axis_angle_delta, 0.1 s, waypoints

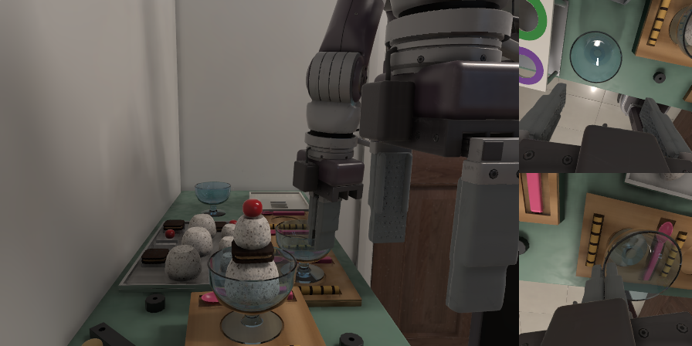R 341 198 86, 3 -8 -100, 39 -92 9, 6. L 326 462 174, 1 0 -100, 10 -99 1, 94. Base. Camera 448 701 272, -3 -98 -18, -100 3 1

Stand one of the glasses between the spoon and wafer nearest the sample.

right position: -0.1 0.0 -0.5; rotation: 0.64 0.21 -0.74 0.6; gripper: 0.0
left position: 0.0 0.1 0.1; rotation: 0.24 -0.68 -0.70 0.5
base: 0.0 0.0 0.0
